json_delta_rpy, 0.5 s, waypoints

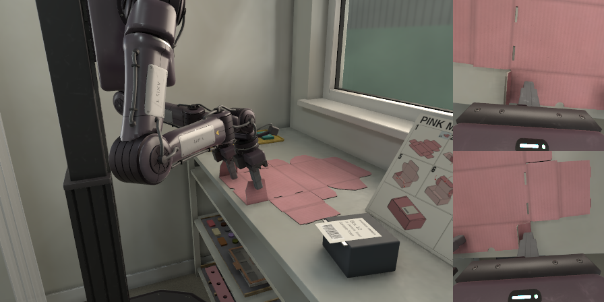R 347 -108 58, 26 0 -97, 4 -100 1, 0. L 339 76 17, 26 1 -97, 4 -100 0, 0. Base. Camera -41 -933 477, 32 89 -32, 94 -34 -3

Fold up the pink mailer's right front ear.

{"right": {"position": {"x": -0.8, "y": 27.2, "z": -40.4}, "rotation": {"roll": 0.3, "pitch": -0.1, "yaw": 0.1}}, "left": {"position": {"x": -0.1, "y": 0.5, "z": -3.5}, "rotation": {"roll": 0.1, "pitch": 0.1, "yaw": -0.1}}, "base": {"forward": -0.2, "left": -0.1, "turn_left": 0.0}}
